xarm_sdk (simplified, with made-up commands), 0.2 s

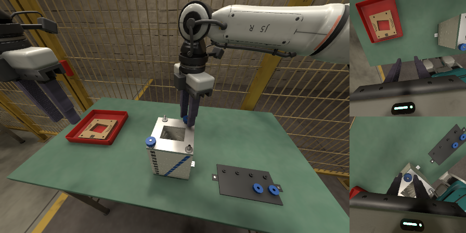R 457 -36 204, 0 0 -100, -91 -42 0, 40. L 388 306 262, 0 0 -100, -14 -99 0, 46. Base. Head 1 41. Camera 154 2 473, 76 1 -65, 2 -100 0
right.set_servo_cartesian([456.8, -36.2, 203.7, -179.9, 0.2, -64.9])
right.set_gripper_position(265)
left.set_servo_cartesian([388.2, 306.4, 262.0, 180.0, 0.1, -8.3])
left.set_gripper_position(304)
base.move(0.0, 0.0, 0.0)
head.move(1.1, 40.9)

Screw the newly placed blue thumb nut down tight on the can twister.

right.set_servo_cartesian([456.8, -35.9, 203.7, -179.8, 0.2, -63.8])
right.set_gripper_position(99)
left.set_servo_cartesian([388.3, 306.5, 262.0, 179.9, 0.2, -8.3])
